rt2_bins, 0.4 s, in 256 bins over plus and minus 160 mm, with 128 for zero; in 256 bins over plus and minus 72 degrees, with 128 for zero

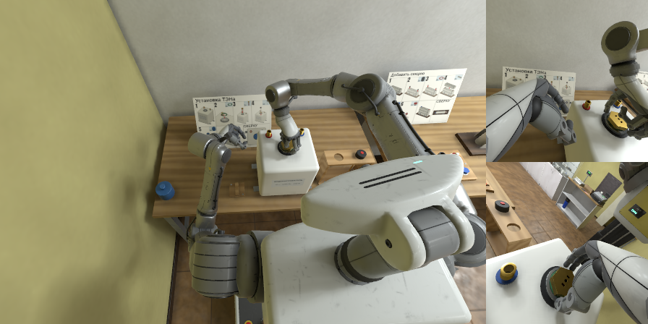R 595 -32 291, 1 1 -100, -92 -40 -1, 65, tips 12 10 134, 26 91 135, 7 91 136, -11 44 71. L 584 157 343, 2 -71 -70, -100 -6 3, 6, tips 17 -34 122, 19 -67 124, 7 -47 80, -11 -43 71. Base. Camera 2 185 1088, 54 -1 -84, -6 -100 -2

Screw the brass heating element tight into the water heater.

0 128 127 128 128 129 150 95 128 128 128 128 128 128 128 128 128 128 128 128 128 128 128 128 128 128 239 128 128 128 128 128 128 128 128 128 128 128 128 128 128 128
